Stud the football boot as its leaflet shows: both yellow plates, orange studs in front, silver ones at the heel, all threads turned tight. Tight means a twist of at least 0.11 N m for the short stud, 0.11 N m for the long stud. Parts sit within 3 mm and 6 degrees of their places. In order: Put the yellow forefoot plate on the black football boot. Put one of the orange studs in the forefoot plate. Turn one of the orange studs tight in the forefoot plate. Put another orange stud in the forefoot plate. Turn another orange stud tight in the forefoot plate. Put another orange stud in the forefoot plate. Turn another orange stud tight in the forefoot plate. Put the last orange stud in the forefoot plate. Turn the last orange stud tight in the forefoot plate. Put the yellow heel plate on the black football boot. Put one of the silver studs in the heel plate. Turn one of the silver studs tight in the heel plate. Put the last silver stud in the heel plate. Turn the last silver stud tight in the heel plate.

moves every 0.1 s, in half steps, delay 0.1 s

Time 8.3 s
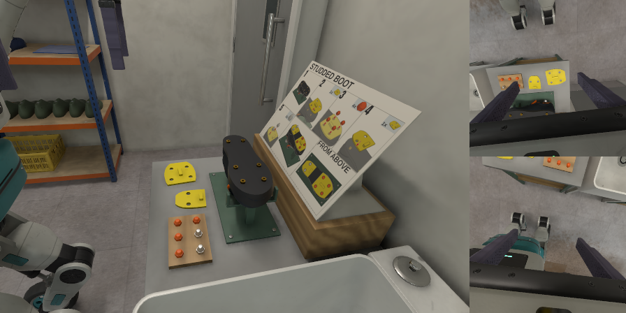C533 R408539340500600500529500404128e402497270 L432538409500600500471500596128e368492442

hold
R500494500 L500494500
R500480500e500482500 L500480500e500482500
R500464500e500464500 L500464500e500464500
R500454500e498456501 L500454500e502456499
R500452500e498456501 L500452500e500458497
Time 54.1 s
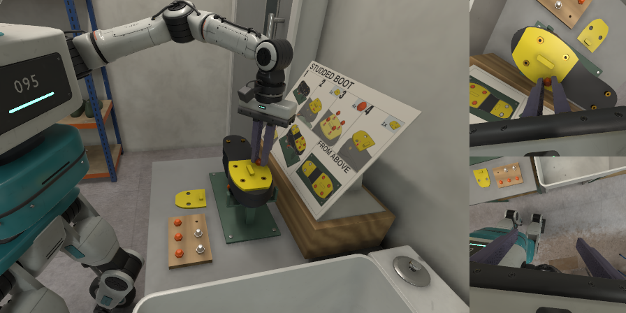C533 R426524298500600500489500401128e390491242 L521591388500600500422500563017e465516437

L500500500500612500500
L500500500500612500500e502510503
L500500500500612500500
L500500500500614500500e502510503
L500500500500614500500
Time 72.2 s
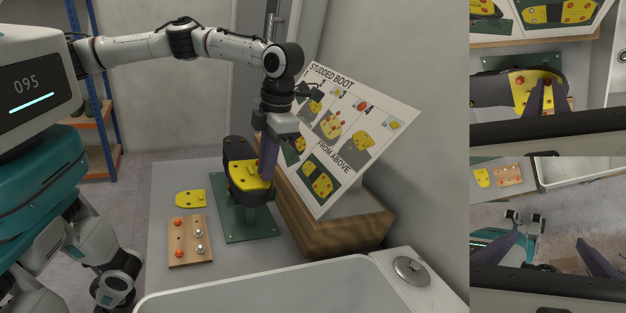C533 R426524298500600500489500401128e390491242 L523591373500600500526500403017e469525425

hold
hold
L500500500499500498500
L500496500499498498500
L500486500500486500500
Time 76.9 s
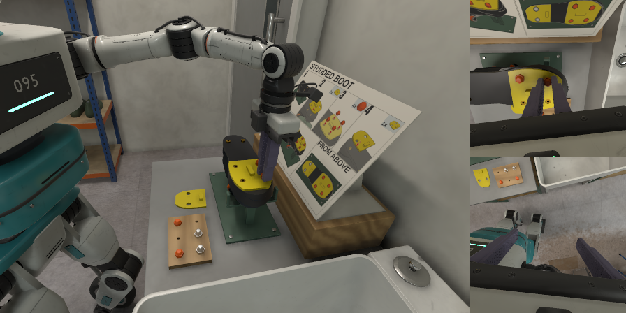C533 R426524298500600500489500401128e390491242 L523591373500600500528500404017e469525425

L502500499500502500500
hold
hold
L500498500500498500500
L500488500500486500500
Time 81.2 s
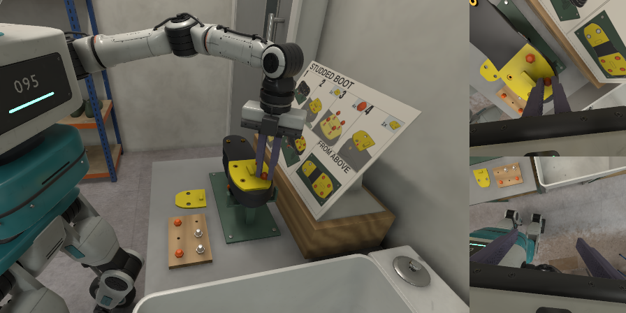C533 R426524298500600500489500401128e390491242 L523591373500600500591500458017e469523425

L502500499499602498500e501502502
L502500499499600498500
L502500499499594498510
L502500499500558500500
L502500499500520500500
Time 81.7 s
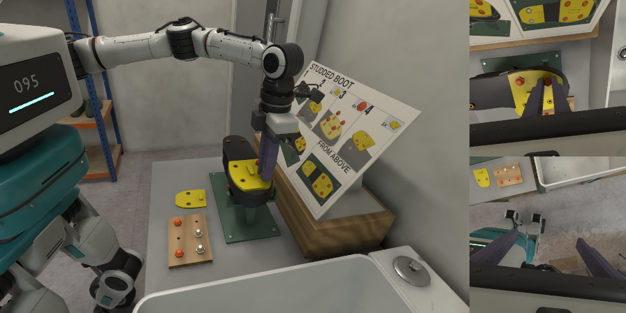C533 R426524298500600500489500401128e390491242 L523591373500600500523500403017e469525425

hold
hold
hold
L498498501500496500500
L498490501500486500500
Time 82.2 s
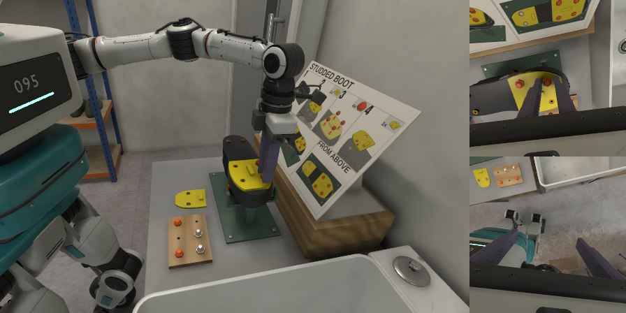C533 R426524298500600500489500401128e390491242 L523591372500600500519500402027e469526425

L500482500500470500500
L500486500500436500500e496484498
L500494500500408500500e496484498
L500500500500396500500
L500500500500392500500
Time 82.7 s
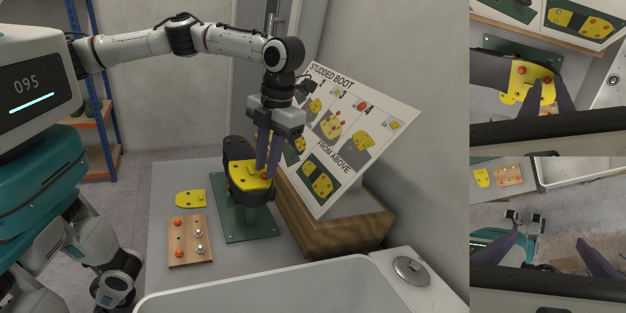C533 R426524298500600500489500401128e390491242 L523588373500600500569500428027e469523425

L500500500500392500500e499492498
L500500500500392500500
L500500500500394500500e498490497
L500500500498394501500
L500500500498392501500e499490496
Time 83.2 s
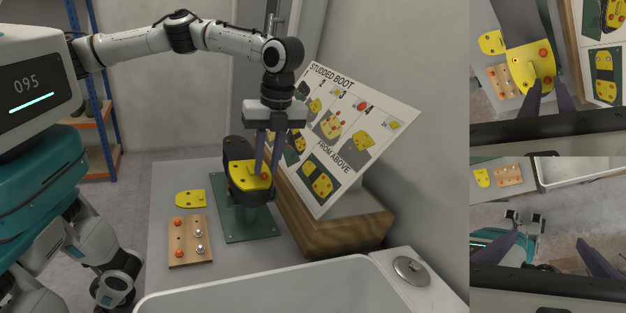C533 R426524298500600500489500401128e390491242 L523588373501600500597499523027e468521425

L500500500501392502500
L500500500500394500500
L500500500500394500500e496490498
L500500500498392501500
L499500498498398501500
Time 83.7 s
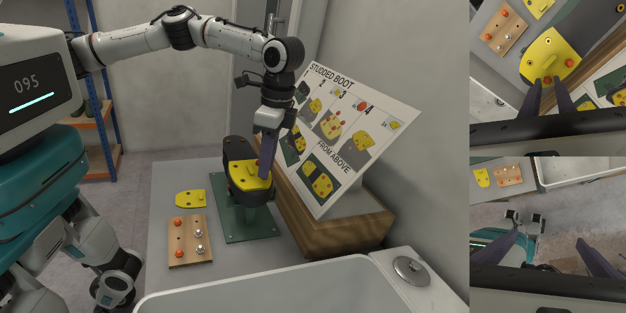C533 R426524298500600500489500401128e390491242 L523588373500600500530500595027e468518424

L501510502500424500500e499494498
L501520502500456500473
L499514498500482500500
hold
L500500500500500500500
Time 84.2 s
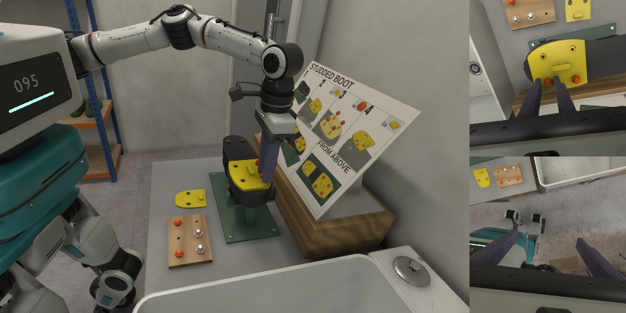C533 R426524298500600500489500401128e390491242 L523591373500600500481500598020e468518423

hold
hold
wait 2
L500500500500544500500
L500500500500586500500
L500500500500600500500e501506502
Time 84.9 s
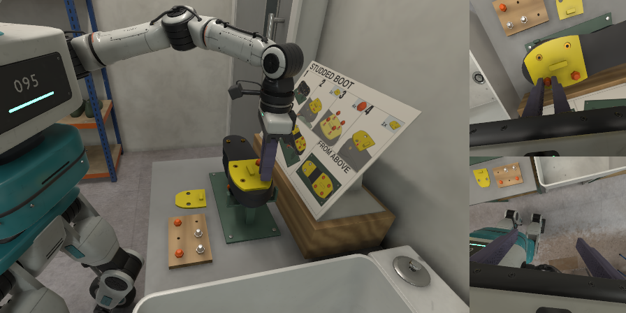C533 R426524298500600500489500401128e390491242 L523591373500600500504500600017e468519424

L500500500500602500500
L500500500500602500500
L500500500500600500500e501506504
L500500500500600500500
L500500500500602500500
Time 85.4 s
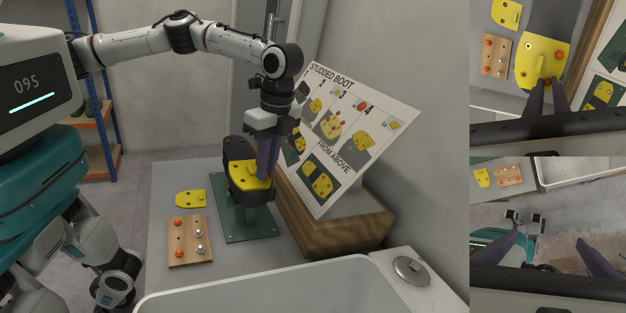C533 R426524298500600500489500401128e390491242 L523591373500600500585500553017e468521425

L500500500500602500500e501506502
L500500500499602498500
L500500500499602498500
L500500500500602500500e500504500
L502500499502600499500
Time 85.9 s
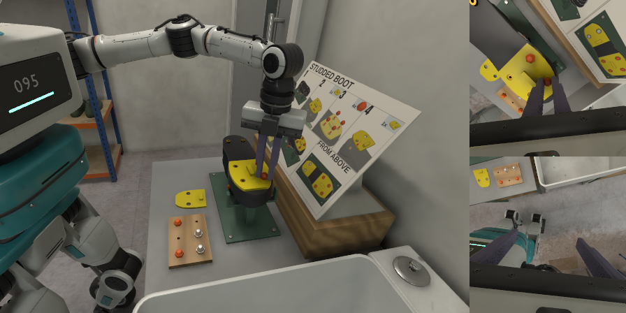C533 R426524298500600500489500401128e390491242 L523591373500600499591500459017e469524425

L502500499500600497500
L502500499499602498500
L502500499500596500510e500504500
L502500499500558500500
hold
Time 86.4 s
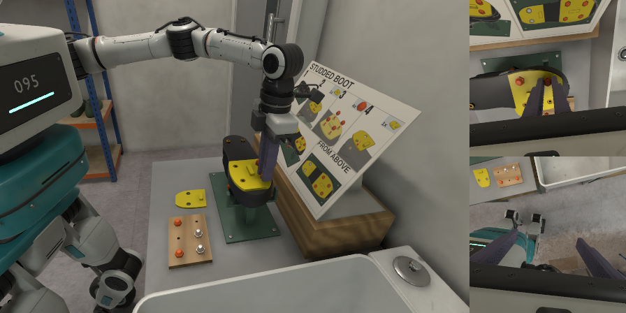C533 R426524298500600500489500401128e390491242 L523591373500600500523500403017e469525425

L502500499499502498500
hold
hold
L500498500500498500500
L498490501500486500500
L500482500500468500500
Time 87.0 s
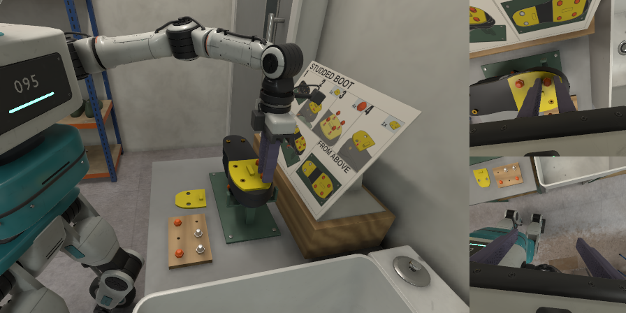C533 R426524298500600500489500401128e390491242 L523591372501600500520500402027e469525425

L500486500498436501500
L500494500498408501500e498488497
L498500501501396502500
L500500500501394502500
L500500500500392500500e499492498
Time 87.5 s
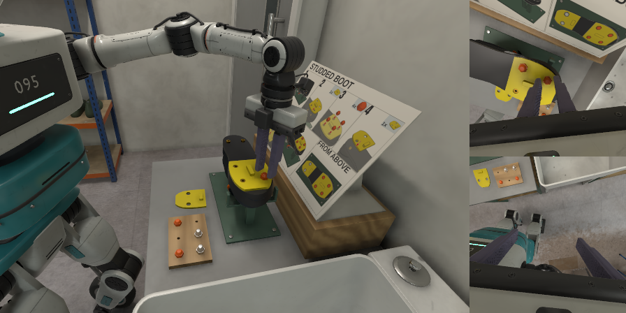C533 R426524298500600500489500401128e390491242 L523588373500600500577500436027e469523425

L500500500500392500500
L500500500500394500500e498490497
L500502500500394500500
L500498500500392500500e498490497
L500500500498392501500
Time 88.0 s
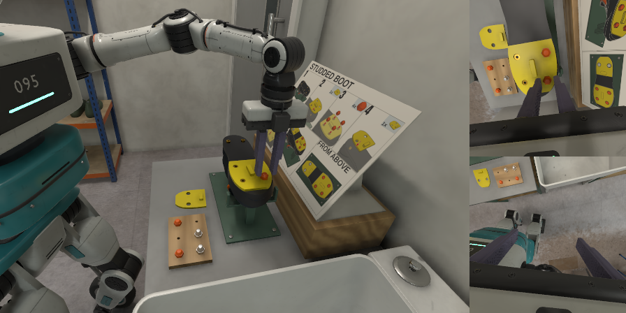C533 R426524298500600500489500401128e390491242 L523589373501600500594499533027e468521424

L500500500498392501500e498490497
L500500500500392500500
L500498500500394500500
L499502498498398501500e498490497
L500512500500426500500
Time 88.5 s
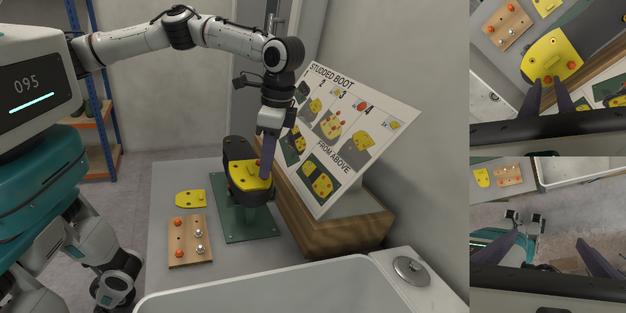C533 R426524298500600500489500401128e390491242 L523588372500600500519500598027e468518424

L500518500500458500473
L500514500500480500500
hold
hold
hold
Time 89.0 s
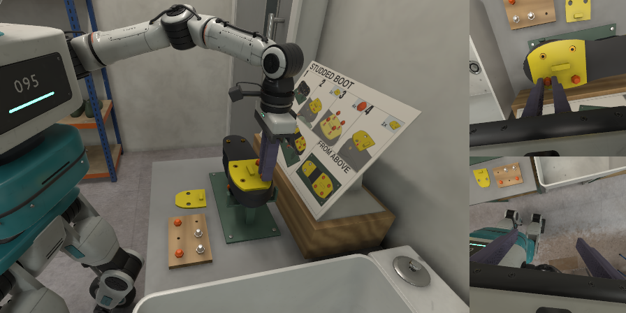C533 R426524298500600500489500401128e390491242 L523591373500600500480500598017e468518423

hold
L500500500500544500500
L500500500500588500500
L500500500500600500500e502508503
L500500500500600500500
L500500500500602500500e501506502
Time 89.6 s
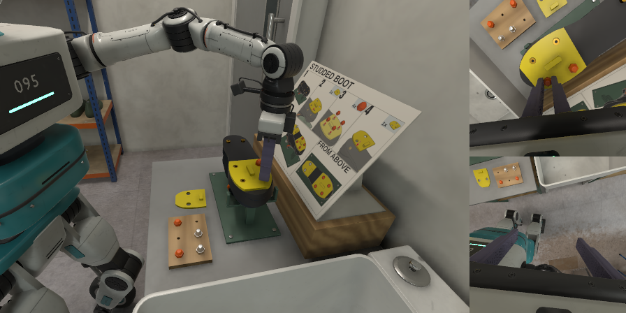C533 R426524298500600500489500401128e390491242 L523591373500600500532500595017e468520424

L500500500500602500500
L500500500500602500500
L500500500500602500500e501506502
L500500500500602500500
L500500500500602500500
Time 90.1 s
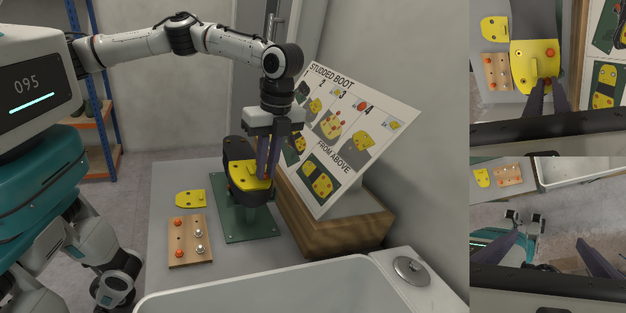C533 R426524298500600500489500401128e390491242 L523591372500600500597500526017e469522425

L501500502500602500500e501506502
L501500502499602498500
L501500502500600497500
L503502500500600497500e501504502
L503502500500602500500
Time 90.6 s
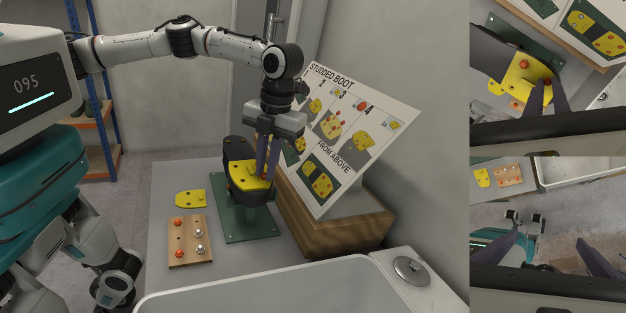C533 R426524298500600500489500401128e390491242 L523591372500600500575500434017e469524425

L503502500500596500510
L503502500500558500500
L503500500499518498500
hold
hold
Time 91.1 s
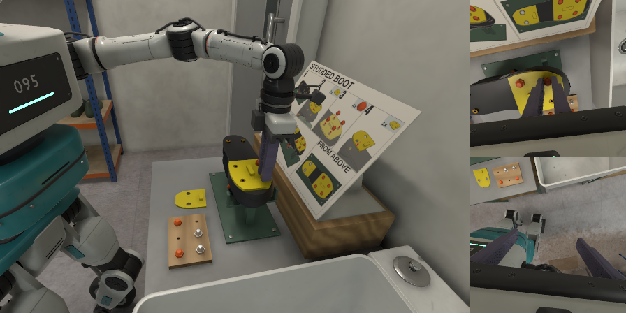C533 R426524298500600500489500401128e390491242 L523591373500600500519500402017e469526426

L499502498500500500500
L499498498500498500500
L500490500500486500500
L500482500500470500500e498482494
L500486500500438500500e498482494
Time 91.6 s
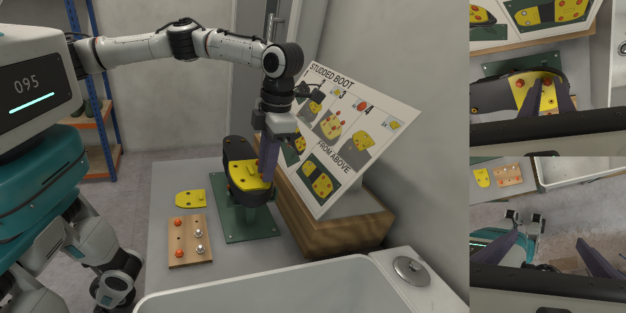C533 R426524298500600500489500401128e390491242 L523591373500600499524499403027e469525426

L499494498500408500500e497490500
L500500500500394500500
L500500500500392500500
L500500500500392500500e498490497
L500500500498394501500
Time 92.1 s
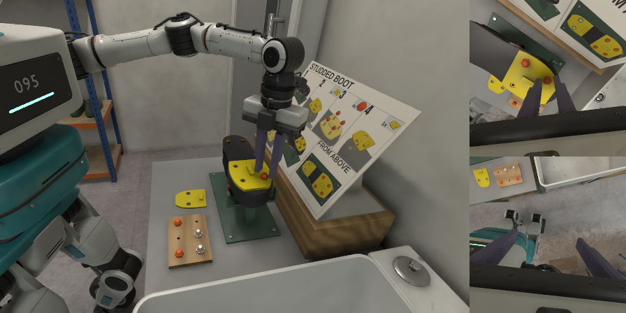C533 R426524298500600500489500401128e390491242 L523589373501600500588499453027e469523425

L500500500498394501500
L500500500501392502500e497490492
L500500500501392502500
L499500498500392500500
L498500501500392500500e498488497
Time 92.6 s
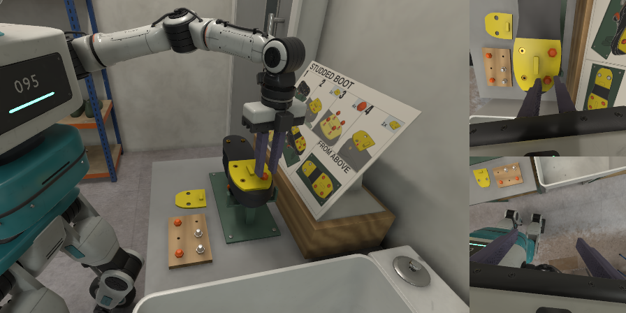C533 R426524298500600500489500401128e390491242 L523589372500600500586500552027e468520424

L501500502498394501500
L500500500498394501500
L500502500500398500500e498492497
L500510500500426500500
L499518498500456500473
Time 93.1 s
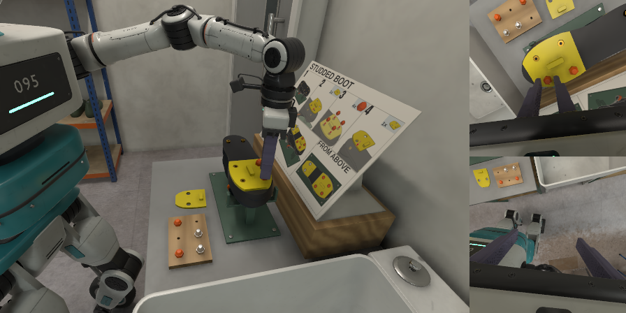C533 R426524298500600500489500401128e390491242 L523589373500600500501500600027e467518423

L500514500500480500500
hold
hold
hold
hold
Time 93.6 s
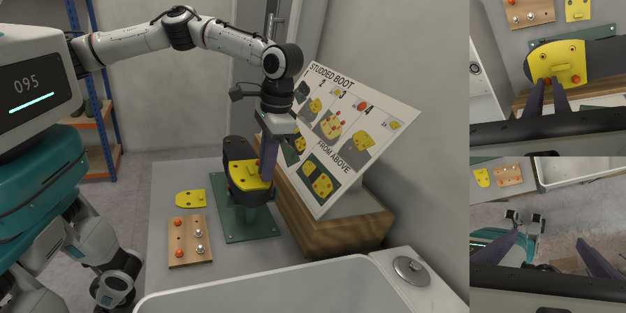C533 R426524298500600500489500401128e390491242 L523591373500600500480500598017e468518424

hold
hold
L500500500500542500500e500500500
L500500500500586500500
L500500500500600500500
L500502500500602500500e502508503
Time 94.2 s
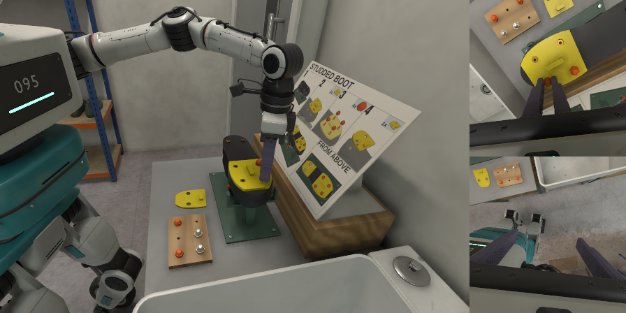C533 R426524298500600500489500401128e390491242 L523591373500600500523500597017e468519424

L500502500500602500500
L500502500500602500500
L500502500500602500500e501506502
L500502500500602500500
L500502500500602500500
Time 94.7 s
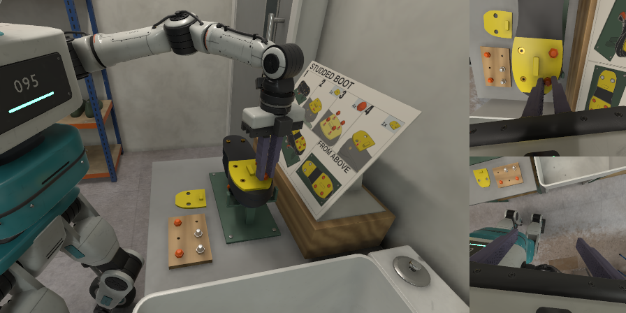C533 R426524298500600500489500401128e390491242 L523591373500600500594500535017e468521425

L500502500500602500500e501508502
L500502500499602498500
L500502500499602498500
L500502500500602500500e502504499
L500502500500600500500
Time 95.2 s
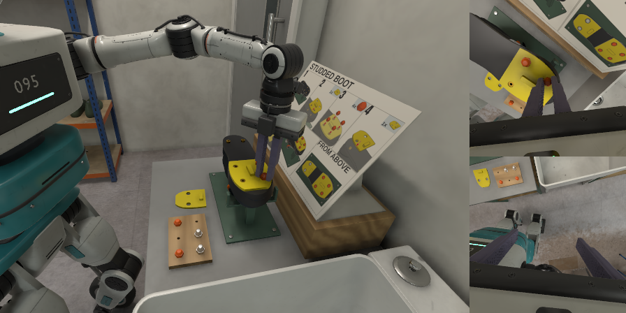C533 R426524298500600500489500401128e390491242 L523591373500600500581500441017e469524425

L503502500500600500500
L503502500499594498510e503504500
L502502499499558498500
L502502499500520500500
hold
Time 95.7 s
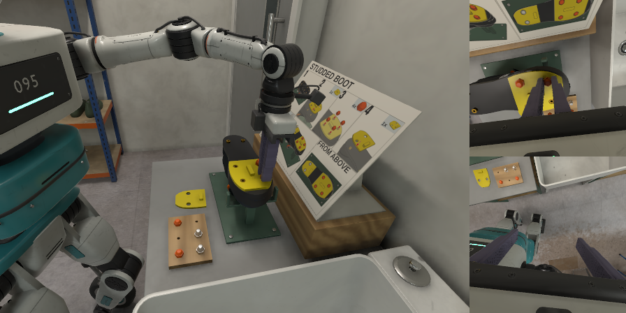C533 R426524298500600500489500401128e390491242 L523592373500600500520500402026e469525425

L500498500499498498500
L500488500499486498500
L501480502500468500500
L500486500500436500500
L500496500500408500500e499488496
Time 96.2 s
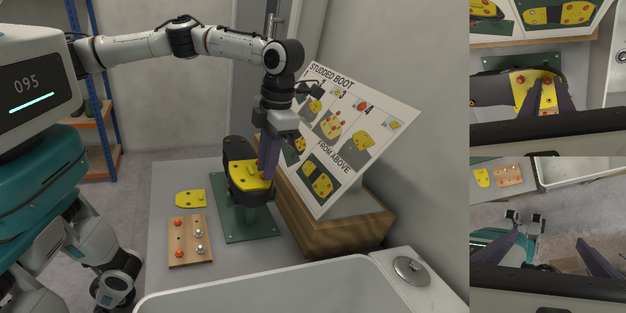C533 R426524298500600500489500401128e390491242 L523589373500600499537499407027e469524425

L500500500500396500500
L500498500500392500500
L500500500501392502500
L500500500501394502500e497490492
L500500500500394500500
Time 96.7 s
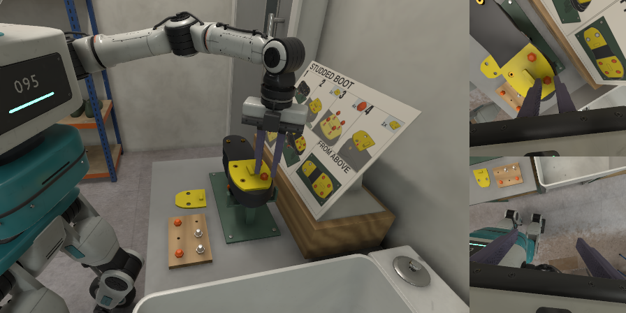C533 R426524298500600500489500401128e390491242 L523589373500600500598500482027e469522425

L500498500500392500500
L500500500498392501500e497490500
L500502500498392501500
L500500500500394500500
L499500498500394500500e497488495
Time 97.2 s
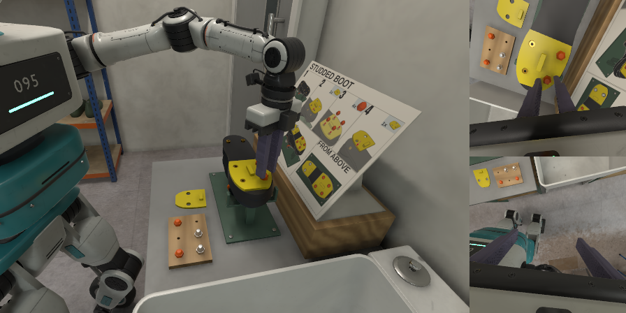C533 R426524298500600500489500401128e390491242 L523589373500600500565500576027e468520424

L499500498500392500500
L500500500500398500500
L500510503498426501500
L500518500498456501473e500500500
L500516500500480500500
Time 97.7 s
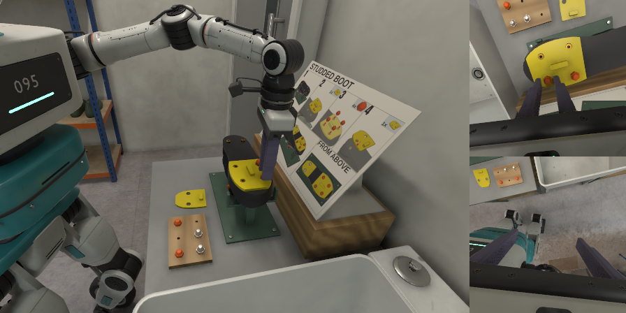C533 R426524298500600500489500401128e390491242 L523590373500600500485500599027e468518424

hold
L500500500500500500500
hold
hold
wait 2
L500500500500544500500
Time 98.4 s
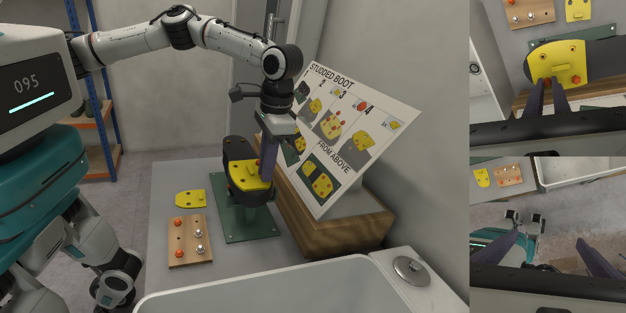C533 R426524298500600500489500401128e390491242 L523592373500600500480500598017e468518423

L500500500500588500500
L500500500500600500500e502508503
L500500500500600500500
L500500500500602500500
L500500500500602500500e501506502
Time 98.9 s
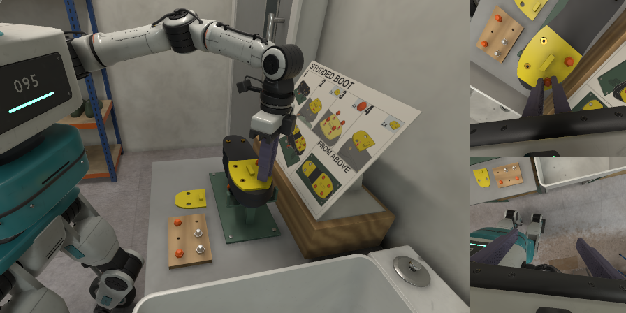C533 R426524298500600500489500401128e390491242 L523592373500600500558500581017e468520424

L500500500500602500500
L500500500500602500500
L500500500500602500500e500502500
L500500500499600498500
L500500500499600498500
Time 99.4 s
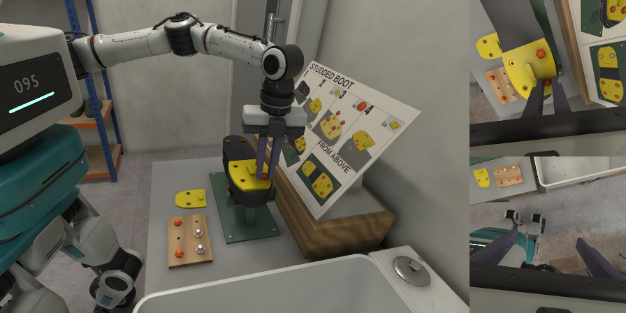C533 R426524298500600500489500401128e390491242 L523592373500600500600500497017e469522425

L501500502500602500500
L501500502500602500500e501508502
L503500500500602500500
L503500500499602498500e501502502
L503500500499594498510
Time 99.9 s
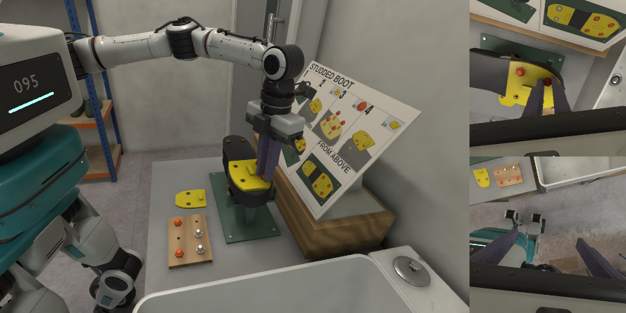C533 R426524298500600500489500401128e390491242 L523592373499600500553500415017e469525425

L503500500500558497500
hold
L500500500500502500500
L500498500500498500500
L499488498500486500500
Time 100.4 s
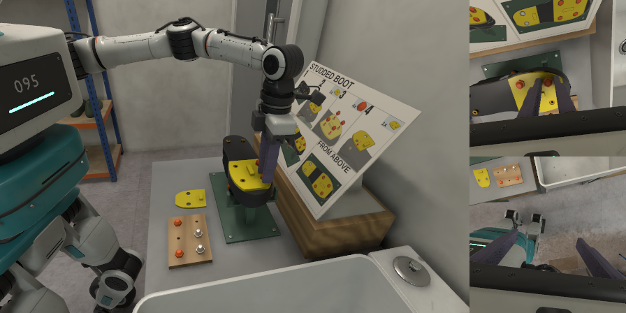C533 R426524298500600500489500401128e390491242 L523592373500600500520500402027e469525425

L499480498500468500500
L500486500500438500500
L500496500500408500500e496490501
L500500500498394501500
L500500500500392500500e498490497
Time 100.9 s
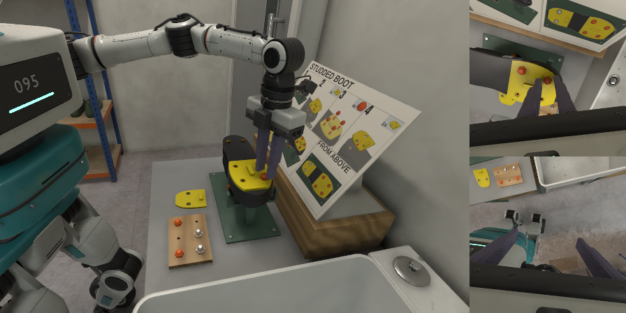C533 R426524298500600500489500401128e390491242 L523589373500600500570500428027e469523425

L500500500500394500500
L500500500500394500500
L500500500498392501500e497490500
L500500500498392501500
L500498500500392500500
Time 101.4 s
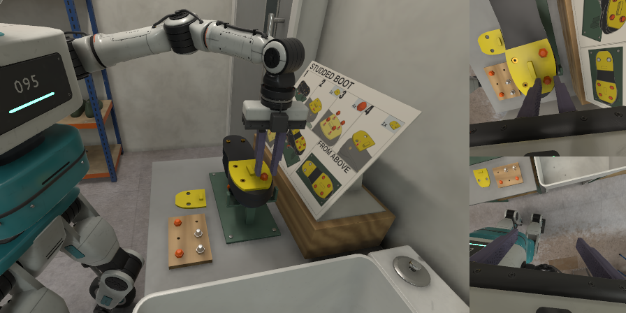C533 R426524298500600500489500401128e390491242 L523589373500600499597500524027e468521425

L500500500501394502500e497490492
L500500500501394502500
L499500498500392500500
L500500500500392500500e494488499
L501502502498398501500
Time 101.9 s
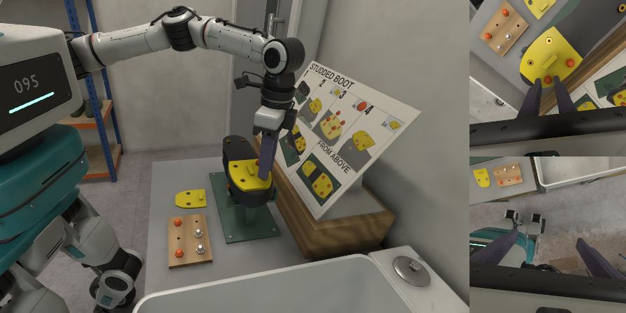C533 R426524298500600500489500401128e390491242 L523589372500600500529500596027e468519424

L500510500500426500500
L498520501500456500473
L500514500500480500500
hold
L500500500
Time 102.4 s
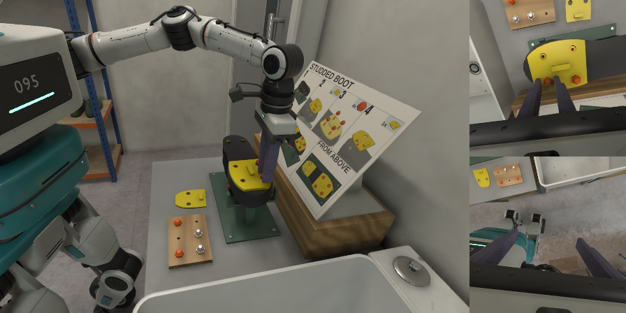C533 R426524298500600500489500401128e390491242 L523592373500600500480500598024e468519423

hold
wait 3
L500500500500546500500e500502503
L500500500500592500500
L500500500500606500500e503506500
L500502500500606500500
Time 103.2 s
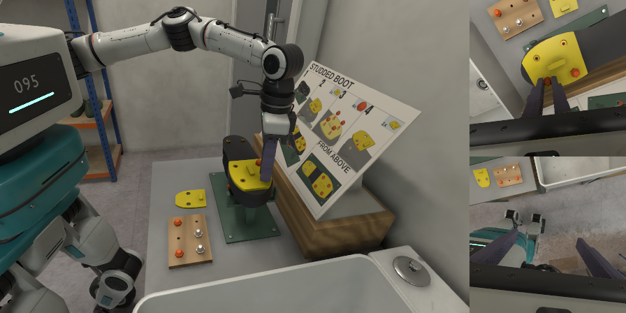C533 R426524298500600500489500401128e390491242 L523592373500600500515500599017e468519424

L500502500500606500500
L498502501500606500500e502510506
L498502501500608500500
L501502502500608500500e501506502
L501502502500606500500
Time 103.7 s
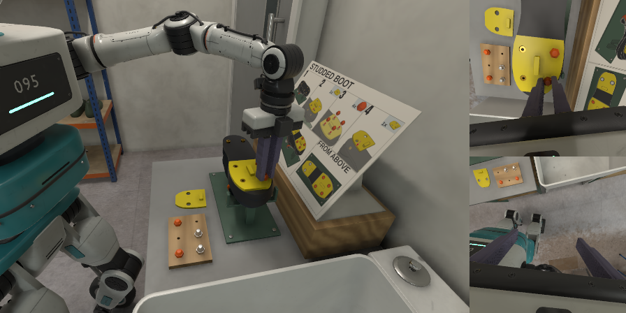C533 R426524298500600500489500401128e390491242 L523592372500600500592500538017e469522425

L501502502502606499500
L501502502500608497500e502506503
L501502502499608498500
L501502502500606500500
L503502500500598500500e500504500
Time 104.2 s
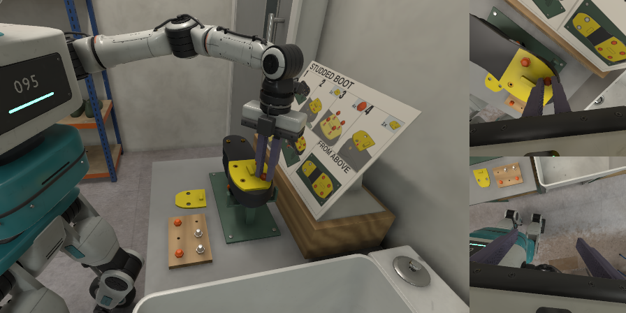C533 R426524298500600500489500401128e390491242 L523592372500600500580500440017e469524425

L503502500500562497500
L503502500500524497500
hold
hold
L500500500500500500500
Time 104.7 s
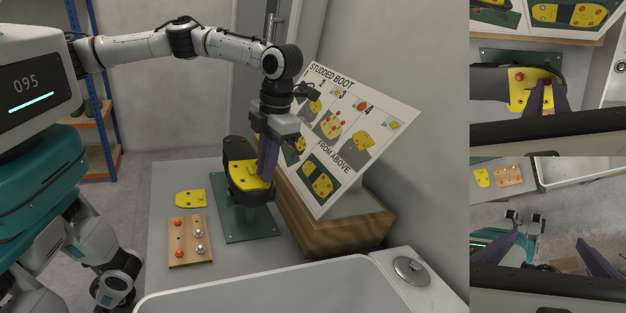C533 R426524298500600500489500401128e390491242 L523592373500600500544500410017e469525425

hold
hold
hold
L500500500500500500510
L500500500500500500507
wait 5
L497482500
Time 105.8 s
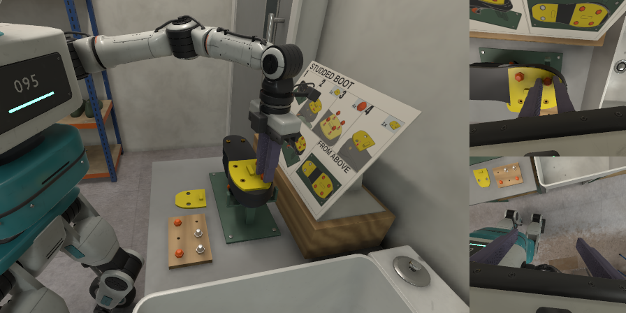C533 R426524298500600500489500401128e390491242 L523592373500600500544500410024e469525426

L493462500500500500508
L470458497500492500500
L438466493500482500500
L411478490500460500500e484464546
L395488487500436500500e479462547
